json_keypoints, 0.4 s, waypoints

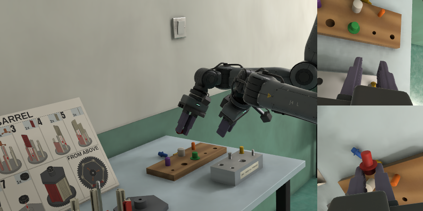R 575 -216 86, 42 28 -86, -66 -56 -51, 18. L 408 -76 131, 41 -45 -79, -49 -84 22, 27. Base. Camera 289 1142 490, 26 -94 -21, -97 -25 -7
{"right": {"points": [524.5, -250.3, 189.7, 587.6, -205.5, 96.0, 562.5, -227.0, 76.7]}, "left": {"points": [358.5, -21.4, 226.1, 396.7, -95.3, 136.5, 419.7, -56.1, 126.1]}, "base": [0.0, 0.0, 0.000]}

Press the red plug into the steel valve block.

{"right": {"points": [507.7, -238.3, 194.1, 558.0, -182.6, 100.0, 555.0, -199.9, 90.3]}, "left": {"points": [377.3, -3.4, 234.2, 426.1, -86.5, 159.1, 443.2, -47.0, 141.0]}, "base": [0.1, -0.1, 0.000]}
